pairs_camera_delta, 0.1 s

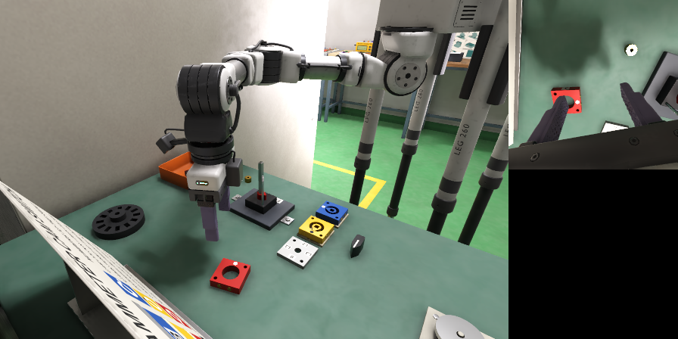R -63 86 502, 2 88 48, 15 -48 86, 72. Base. Camera 390, -1 -88 -47

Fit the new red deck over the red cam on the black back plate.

position x=+14 y=+33 z=-30 rotation rx=+0.1 ry=+6.2 rz=+3.3 | base forward=+0 left=+0 turn_left=+0.0
